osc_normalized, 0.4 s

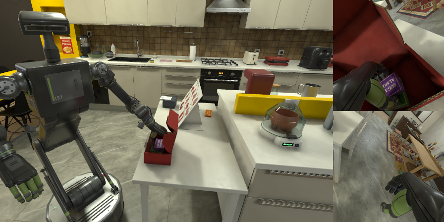R 402 -296 886, 0 0 -100, 98 19 0, 33, tips 15 23 124, 21 71 125, 4 71 125, -12 72 121, -27 74 109. L 477 279 786, -1 -1 -100, -84 -55 2, 52, tips 15 -12 124, 21 -79 125, 4 -79 125, -13 -79 121, -28 -90 109. Base. Camera 1013 -350 1394, -56 71 -43, 78 63 2

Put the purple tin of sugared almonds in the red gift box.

[0.000, 0.000, 0.000, 0.000, 0.000, 0.000, 0.31, 0.000, 0.000, 0.000, 0.000, 0.000, 0.000, 0.000, 0.000, 0.000, 0.000, 0.000, 0.000, 0.000, 0.000, 0.000, -0.003, 0.001, -0.058, 0.000, 0.000, 0.000, 0.24, 0.000, 0.000, 0.000, 0.000, 0.000, 0.000, 0.000, 0.000, 0.000, 0.000, 0.000, 0.000, 0.000, 0.000, 0.000, 0.000, 0.000, 0.000]
